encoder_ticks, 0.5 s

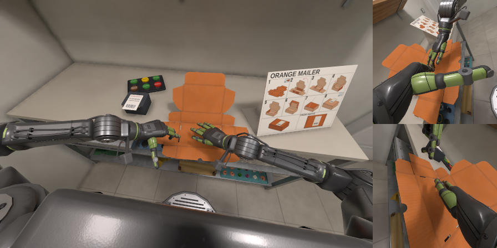R joints 45 46 -76 128 26 -53 36, 378 -45 872, 16 11 -98, 64 74 18, 16, tips 56 104 74, 27 143 98, 7 127 123, -18 144 98, -40 123 85. L joints 70 75 -93 142 51 -33 25, 326 131 946, 11 -18 -98, -56 80 -22, 75, tips 118 2 55, 21 -106 124, 6 -70 124, -10 -40 66, -21 -39 60. Torso joints 447. Base. Head 8 54. Camera 93 11 1407, 59 8 -81, 14 -99 0
2562,2576,1182,3502,2341,1449,2461,16,56,104,74,27,143,98,7,127,123,-18,144,98,-40,123,85,2846,2898,987,3660,2625,1671,2332,75,118,2,55,21,-106,124,6,-70,124,-10,-40,66,-21,-39,60,447,0,0,2048,2140,2658

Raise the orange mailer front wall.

2871,2498,1126,3253,2993,1417,1893,29,55,104,74,27,143,97,4,154,102,-17,144,98,-40,123,85,2615,2793,1032,3650,2247,1733,2516,76,118,2,55,21,-106,124,6,-70,124,-10,-41,66,-21,-39,60,447,0,0,2048,2140,2658
